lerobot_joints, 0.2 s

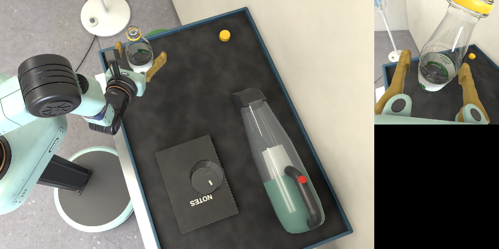R joints -47 64 116 -54 -68 0, 183 379 1062, -18 91 -37, 98 19 0, 100. Torso joints 919. Camera 449 81 1750, -11 25 -96, 90 43 1
{"j1.pos": -46.8, "j2.pos": 64.2, "j3.pos": 116.0, "j4.pos": -54.2, "j5.pos": -68.5, "j6.pos": -0.2, "grip.pos": 100, "t1.pos": 918.7}

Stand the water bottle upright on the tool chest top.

{"j1.pos": -44.0, "j2.pos": 60.3, "j3.pos": 121.7, "j4.pos": -55.5, "j5.pos": -68.4, "j6.pos": -1.6, "grip.pos": 100, "t1.pos": 918.7}
